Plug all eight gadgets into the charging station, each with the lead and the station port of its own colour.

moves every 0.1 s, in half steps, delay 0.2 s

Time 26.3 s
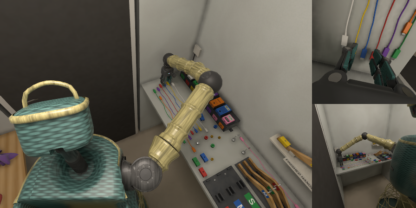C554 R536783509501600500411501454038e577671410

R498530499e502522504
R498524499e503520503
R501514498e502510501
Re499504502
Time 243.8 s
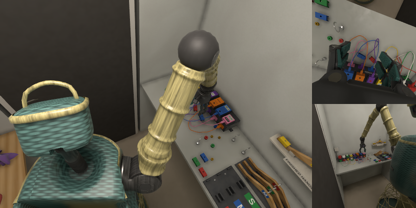C554 R580741421500600500453500588079e535587362

hold
hold
hold
hold
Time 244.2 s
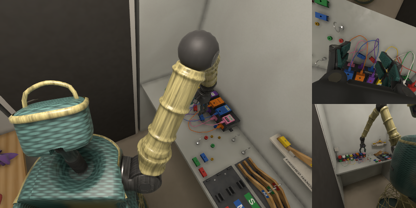C554 R580741421500600500453500588079e535587362

done
